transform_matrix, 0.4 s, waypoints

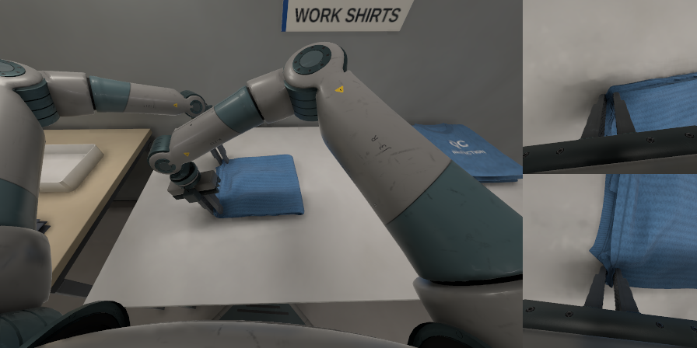R 419 172 17, 2 -23 -97, 8 -97 24, 16. L 652 193 18, 2 -23 -97, 7 -97 23, 16. Base. Head 3 49. Camera 133 7 538, 66 3 -75, 5 -100 0
right matrix: 0.997 0.078 0.019 0.419 0.080 -0.969 -0.234 0.172 0.000 0.235 -0.972 0.017; gripper: 0.016
left matrix: 0.997 0.074 0.018 0.652 0.076 -0.969 -0.234 0.193 0.000 0.234 -0.972 0.018; gripper: 0.016
base: 0.000 0.000 0.000
head: 0.052 0.849

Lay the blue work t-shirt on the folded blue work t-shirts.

right matrix: 0.997 0.078 0.018 0.419 0.080 -0.967 -0.240 0.166 -0.002 0.241 -0.971 0.015; gripper: 0.010
left matrix: 0.997 0.075 0.018 0.652 0.077 -0.968 -0.239 0.187 -0.001 0.240 -0.971 0.014; gripper: 0.009
head: 0.050 0.849
